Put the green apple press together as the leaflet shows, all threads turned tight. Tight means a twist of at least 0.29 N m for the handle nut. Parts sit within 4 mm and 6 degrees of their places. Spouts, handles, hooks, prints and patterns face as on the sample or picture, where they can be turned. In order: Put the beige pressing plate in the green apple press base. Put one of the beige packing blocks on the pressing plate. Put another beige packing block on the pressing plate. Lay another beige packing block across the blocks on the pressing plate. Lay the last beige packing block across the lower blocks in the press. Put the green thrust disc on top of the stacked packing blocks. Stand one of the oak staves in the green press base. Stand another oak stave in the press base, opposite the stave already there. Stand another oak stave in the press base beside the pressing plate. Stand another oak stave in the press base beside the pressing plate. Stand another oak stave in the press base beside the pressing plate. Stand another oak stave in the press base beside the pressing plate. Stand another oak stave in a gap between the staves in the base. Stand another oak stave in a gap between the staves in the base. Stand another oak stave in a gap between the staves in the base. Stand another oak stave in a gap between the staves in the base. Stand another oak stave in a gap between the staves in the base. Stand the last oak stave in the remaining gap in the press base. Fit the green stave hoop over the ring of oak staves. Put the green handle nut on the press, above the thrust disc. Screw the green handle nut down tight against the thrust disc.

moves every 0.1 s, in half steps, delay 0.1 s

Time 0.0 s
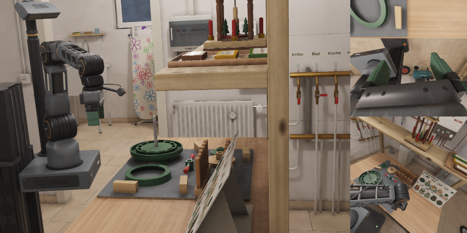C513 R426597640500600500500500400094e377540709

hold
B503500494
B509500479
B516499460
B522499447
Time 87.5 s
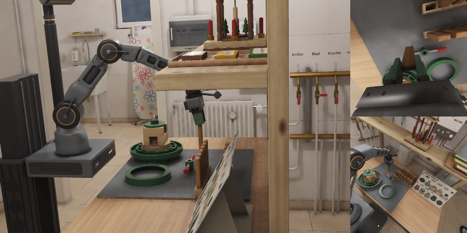C513 R518620716518598496481500402030e432541713

R430492579
R431492577
R436492573
R445494561
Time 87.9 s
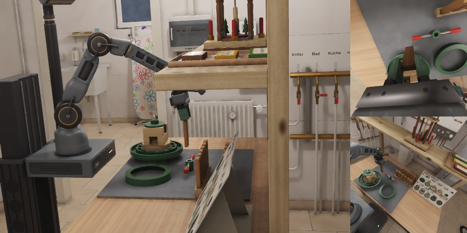C513 R503619732519598496481499402030e421534718

R462496543
R481498524
R493500509
hold
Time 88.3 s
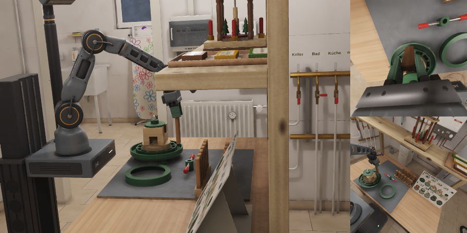C513 R496618740518598496481499402030e415531720

hold
hold
R486500503
R472502505503500501500
R472508504
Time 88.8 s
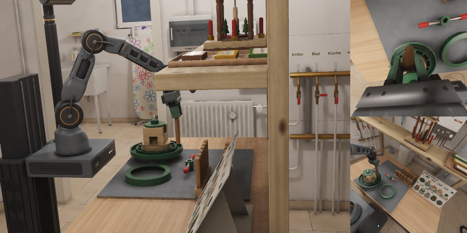C513 R494619740518598496481499402030e414531720

R482518502
R492524501501500502500
R496526501
R499524498
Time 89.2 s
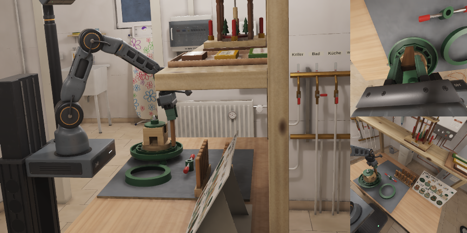C513 R490622741517598497481501402030e412530720

R499524498
R500520500
R500516500
R500510500
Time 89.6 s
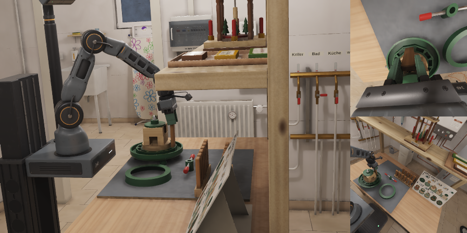C513 R490627741517599497481501402030e415531721

hold
hold
R500506500500500500510
hold
hold
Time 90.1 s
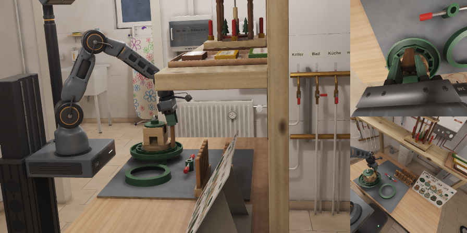C513 R490627741517598497481501402030e415531721

hold
hold
hold
R499496498
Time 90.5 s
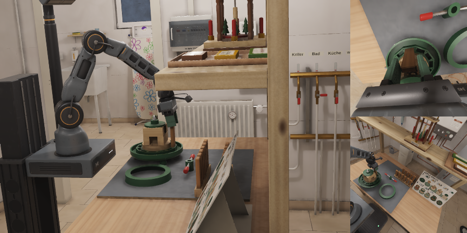C513 R490628741517598497481501402040e415532721

R502482499
R502464499
R504448494
R512444485
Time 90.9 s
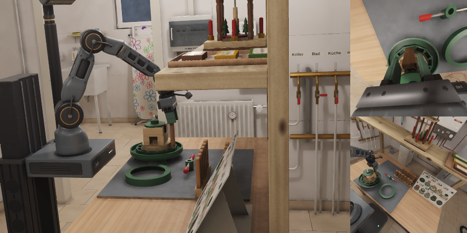C513 R490623741517598497481501402040e414531721

R528462465
R544486443500500500494
R559506425
R567514413
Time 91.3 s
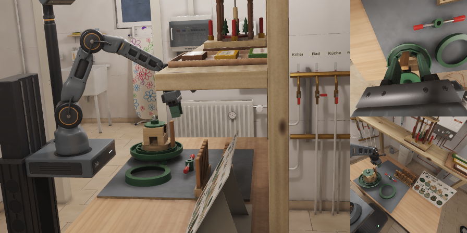C513 R496616734517598497481501402040e413531718

R569518411498500501500
R569518413
R569518413
R570518410
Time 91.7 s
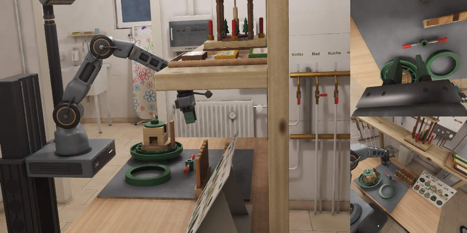C513 R512620714517599497481500402034e425536713

R569516411
R567516413
R569518413
R569518413
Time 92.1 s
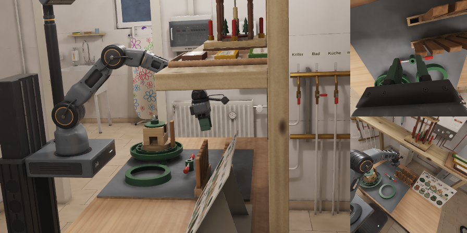C513 R527623695517599497481500402034e438546706

R569518413
R565516418
R549512439
R531508462
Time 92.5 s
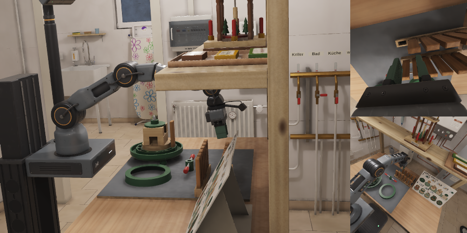C513 R541627677516599497481500402034e450564697

R515502482
R506502494
hold
hold
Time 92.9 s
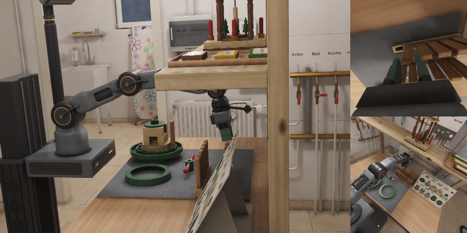C513 R544628673517599497481500402034e454572694

hold
R501506502
R501514504
R501522502
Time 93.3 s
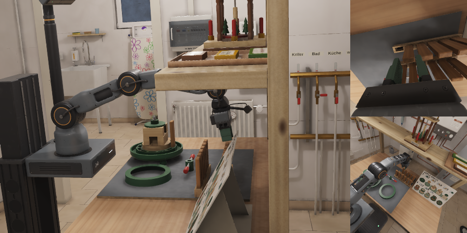C513 R544628674517598496481500402034e454572694

R500522500
R500522500
R500522500
R500520500
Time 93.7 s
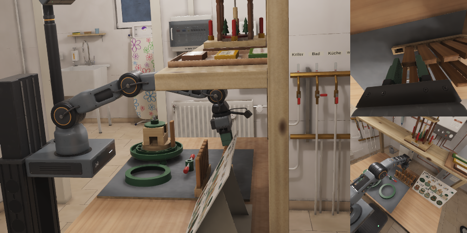C513 R544633674517598496481500402034e454573694

R500514500
R500508500
hold
hold
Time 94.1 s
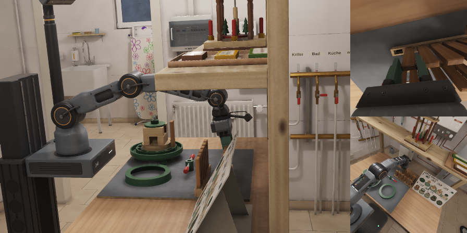C513 R544636674517598496481500402034e455574694

R500500500502500499486
hold
hold
hold
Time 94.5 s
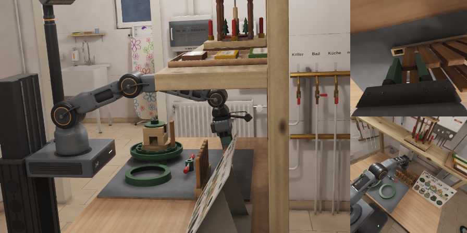C513 R544636674517598497481501402033e454574694

hold
hold
R500496500
R500484500
R500468500
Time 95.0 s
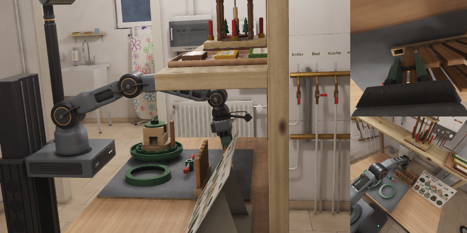C513 R544635674517598497481501402030e454574694

R498450501
R498442505
R494450525
R490468550
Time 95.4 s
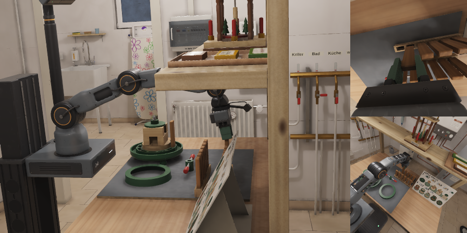C513 R544625675518598497481501402030e453571694

R484480575
R475484593
R458486593
R440486584
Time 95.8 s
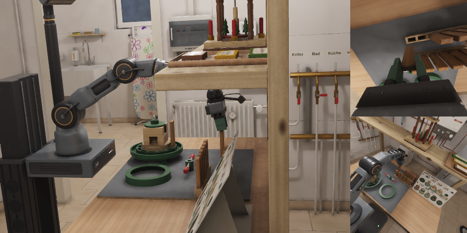C513 R539621691518598497481501402030e449561701

R420488564
R406492547
R398494535
R395494532
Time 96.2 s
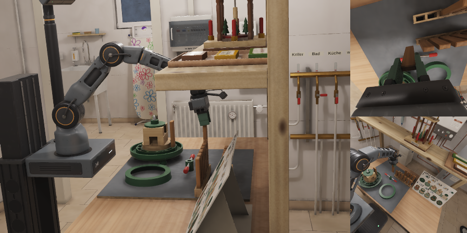C513 R522619704518598497481501402030e436544708

R397494532
R399494531
R397494532
R394494530
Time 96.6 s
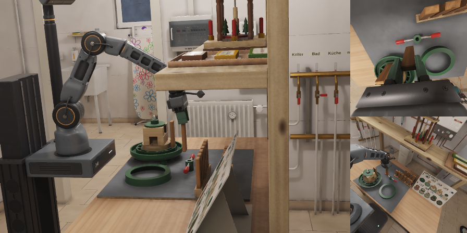C513 R500618711518598497481501402030e418532711

R397494532
R399494531
R399494531
R399494531
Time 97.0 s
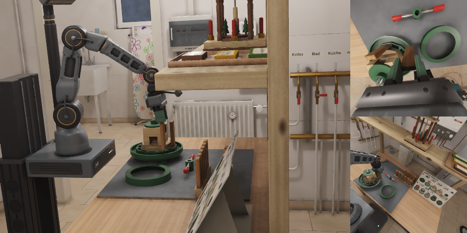C513 R477617717518598497481501402030e398526712

R397494533
R399494537
R404494546
R413494555
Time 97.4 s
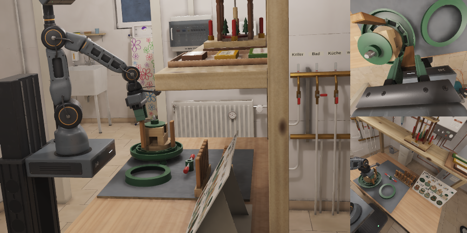C513 R455616725518598497481501402030e378525711

R441496561
R470502567
R510510573
R538514574500500500500
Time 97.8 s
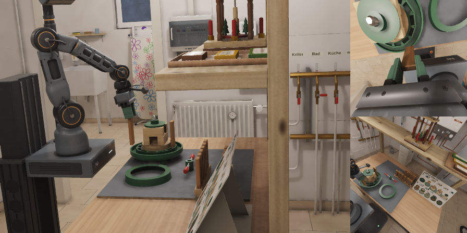C513 R445616738518598497481501402030e370526705

R540512560
R529508541
R515502518
R506500506
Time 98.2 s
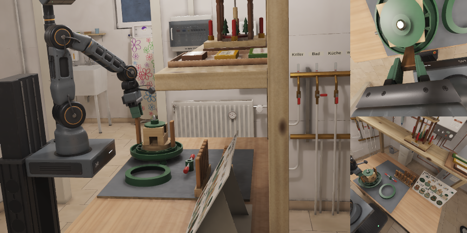C513 R451619749518598497480501402030e382524711

hold
hold
R501506496
R499512492501500502500
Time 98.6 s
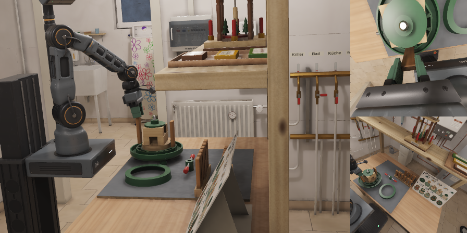C513 R452619749518598497481501402030e383524711

R497518492
R499518498
R500520500
R500520500
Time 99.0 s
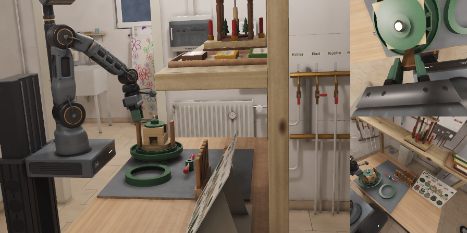C513 R452622748517599498480501402030e385524712

R499522498
R500520500
R500516500
R500512500
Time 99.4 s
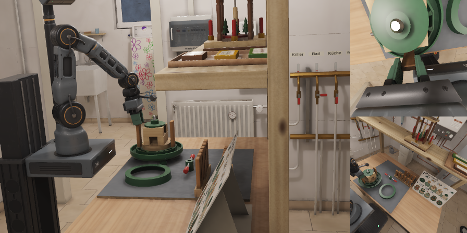C513 R452627748517599498481501402030e387524714

R500508500
hold
R500504500
hold
R500504500500500500510
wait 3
